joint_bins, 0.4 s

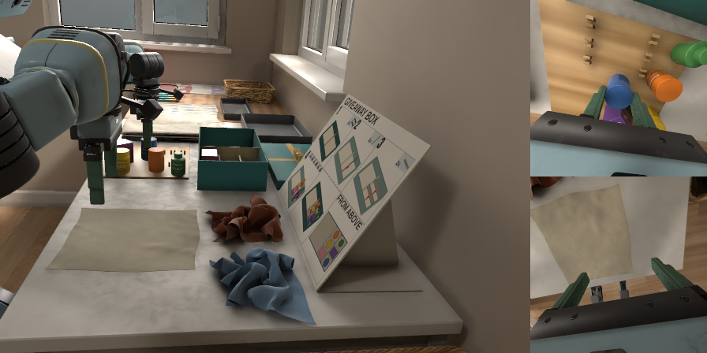R joints 139 43 -82 125 108 -98 84, 402 -158 150, 0 0 -100, 0 -100 0, 110. L joints 136 77 -95 124 95 -93 48, 419 366 67, 0 0 -100, 1 -100 0, 43. Torso joints 265. Base. Camera 552 -887 444, 15 92 -35, 99 -14 7

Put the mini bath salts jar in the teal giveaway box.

130 128 128 128 129 128 128 255 159 120 128 119 151 107 129 93 127 128 128 128
